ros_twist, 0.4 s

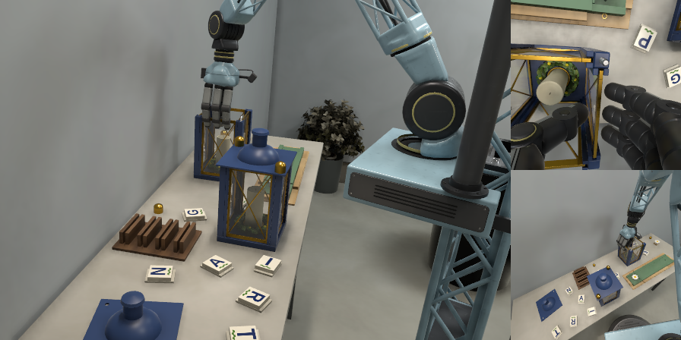R 673 -29 200, -5 13 -99, -33 93 14, 16, tips 0 -21 175, 30 19 178, 0 18 178, -30 19 178. Camera -131 1209 651, 44 -81 -38, -87 -50 7

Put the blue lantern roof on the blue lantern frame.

twist: {linear: {x: -0.004, y: 0.008, z: 0.098}, angular: {x: 0.00, y: 0.00, z: 0.00}}
gripper: {position: 0.016}
thumb: {thumb_x: 0.000, thumb_y: -0.003, thumb_z: 0.000}
index: {index_x: 0.000, index_y: 0.000, index_z: 0.000}
middle: {middle_x: 0.000, middle_y: 0.003, middle_z: 0.003}
ring: {ring_x: 0.000, ring_y: 0.000, ring_z: 0.000}
